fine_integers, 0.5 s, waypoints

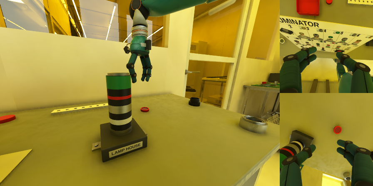R 539 -192 168, 0 -1 -100, 50 -87 1, 56, tips 0 -37 145, 12 36 146, -12 36 147. L 359 330 306, 24 0 -97, 0 -100 0, 51, tips 0 35 145, 12 -33 146, -12 -34 146. Base. Camera 191 -38 193, 89 -39 -22, -40 -91 0
53883,-19241,16813,30272,8082,-86,5566,0,-3702,14540,1152,3585,14630,-1152,3564,14654,35875,33016,30569,31185,-15,3762,5145,0,3483,14510,1151,-3331,14620,-1151,-3413,14639,0,0,0

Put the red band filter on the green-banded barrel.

58703,-23974,5597,30807,5218,27,5613,0,-3753,14543,1151,3625,14634,-1152,3657,14672,35903,33024,30531,31189,-20,3752,5230,0,3508,14513,1151,-3361,14624,-1151,-3495,14643,6,-9,0
